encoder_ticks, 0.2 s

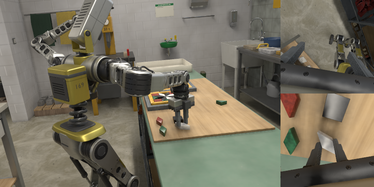R joints 84 126 -95 132 -94 80 -64, 177 -466 904, 0 0 -100, 94 -34 0, 30. L joints 169 72 -129 114 -54 115 -137, 282 338 1179, 0 0 -100, 0 -100 0, 110. Torso joints 396. Base. Camera -665 -974 1368, 71 63 -31, 64 -76 -8
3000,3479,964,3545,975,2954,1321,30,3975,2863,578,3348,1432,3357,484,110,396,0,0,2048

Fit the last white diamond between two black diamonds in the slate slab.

3001,3487,1016,3550,1009,2993,1316,20,3975,2863,578,3349,1432,3357,484,110,396,0,0,2048
